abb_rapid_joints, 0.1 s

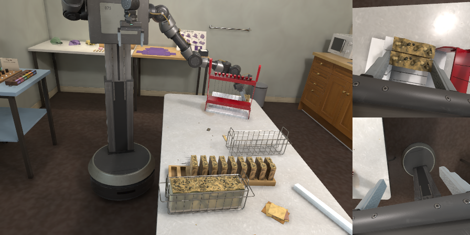R joints 129 -8 -98 121 -57 26 -137, 312 45 494, 0 0 -100, 0 -100 0, 110. L joints 6 37 73 48 -24 -56 4, 263 878 119, 26 39 -88, 83 -56 0, 78. Torso joints 896. Base. Camera 1721 -131 750, -85 29 -44, 29 96 7
T_ROB_R: MoveAbsJ [129.0,-7.9,-98.2,120.6,-57.3,25.9,-136.8], vmax, fine, tool0;
T_ROB_R: g_MoveTo 110.0;
T_ROB_L: MoveAbsJ [6.5,37.2,72.9,47.9,-24.0,-56.3,3.8], vmax, fine, tool0;
T_ROB_L: g_MoveTo 77.6;
Set_torso [896.1];
Set_base [0.0,0.0,0.0];

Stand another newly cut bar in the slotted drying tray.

T_ROB_R: MoveAbsJ [129.0,-7.7,-98.2,120.9,-57.3,25.8,-136.7], vmax, fine, tool0;
T_ROB_L: MoveAbsJ [6.7,35.4,76.4,57.9,-28.6,-64.9,6.3], vmax, fine, tool0;
T_ROB_L: g_MoveTo 65.6;
Set_base [-0.1,0.0,0.0];
